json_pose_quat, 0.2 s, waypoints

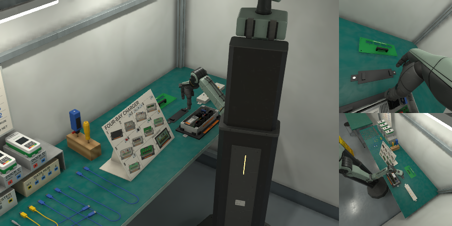R 386 384 103, -1 3 -100, 87 49 1, 62, tips 20 1 149, 20 112 150, 8 52 89, -13 48 80. Base. Camera -1822 -40 1428, 83 20 -53, 23 -97 0
{"arm": {"position": [0.386, 0.384, 0.103], "rotation": [0.009, -0.505, -0.863, -0.009], "gripper": 0.062, "thumb": [0.020, 0.001, 0.149], "index": [0.020, 0.112, 0.150], "middle": [0.008, 0.052, 0.089], "ring": [-0.013, 0.048, 0.080]}, "base": [0.000, 0.000, 0.000]}

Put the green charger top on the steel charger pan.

{"arm": {"position": [0.385, 0.384, 0.103], "thumb": [0.020, 0.000, 0.148], "middle": [0.008, 0.052, 0.090], "ring": [-0.013, 0.048, 0.081]}, "base": [0.072, -0.002, -0.068]}
